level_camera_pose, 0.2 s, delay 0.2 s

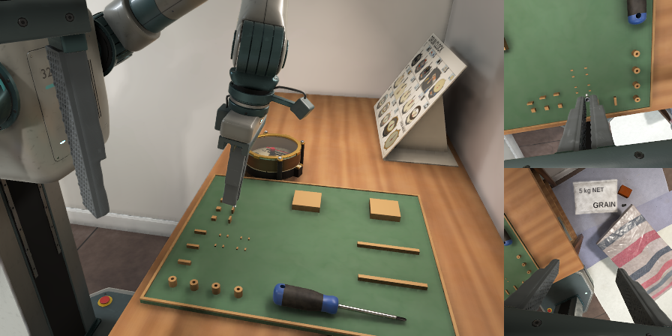R -156 161 216, 0 100 0, -74 0 -67, 92. L -37 382 600, -18 98 3, -23 -1 -97, 8. Base. Camera 508, 0 48 88, 100 0 0
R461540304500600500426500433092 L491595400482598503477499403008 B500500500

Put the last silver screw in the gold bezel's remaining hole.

L491596432481598500501500400000
